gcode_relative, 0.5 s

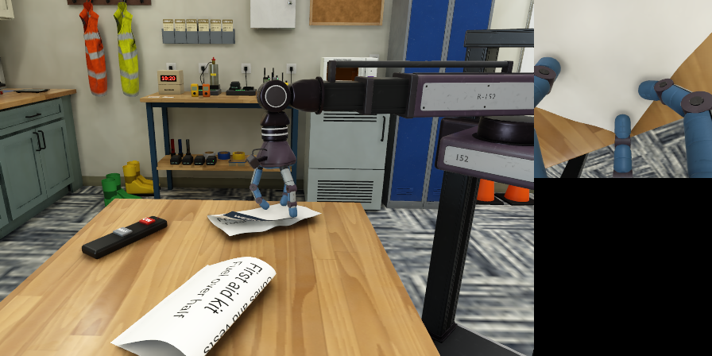R 542 -319 917, 3 10 -99, -29 -95 -10, 68, tips 0 -73 147, 23 13 147, -23 13 147. Camera 1148 289 1260, -65 -69 -31, -73 68 1

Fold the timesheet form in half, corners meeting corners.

G91 G1 X0.0 Y0.0 Z0.0 A0.0 B0.0 C0.0 S84.5
M100 (index) 10.4 5.8 0.8
M100 (middle) -10.2 6.0 1.0
